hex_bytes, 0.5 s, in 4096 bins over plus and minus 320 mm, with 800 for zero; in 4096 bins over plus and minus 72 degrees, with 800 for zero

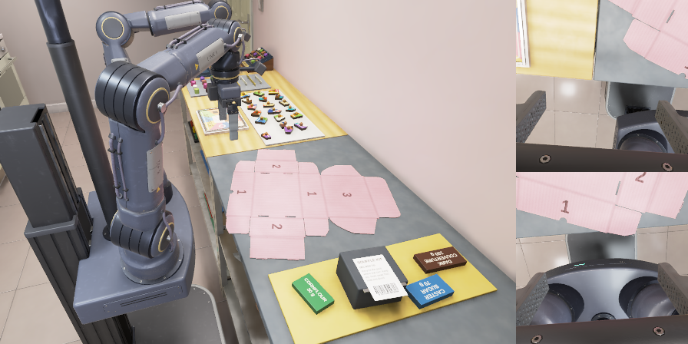R -78 404 809, 0 100 0, 31 0 -95, 110. L -119 408 1143, 0 100 0, 31 0 -95, 110. Base. Camera 708, 0 56 83, 100 0 0

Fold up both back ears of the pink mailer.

9959C29C18058048B5561A5E9049B38068008B5587800800800
